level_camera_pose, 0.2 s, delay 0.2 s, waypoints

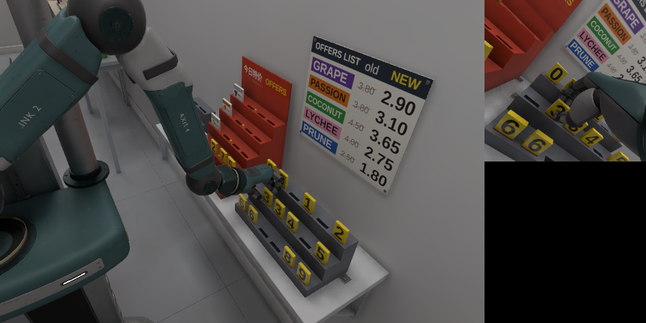R 82 575 636, 36 91 22, 78 -42 47, 21, tips 15 29 124, 24 64 125, 6 64 125. Base. Camera 688, 1 60 80, 100 -2 0
R520644409536591522578458547021t500500500i500500500m500500500 B500500500

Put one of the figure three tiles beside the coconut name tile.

R521646409535591522577458548021
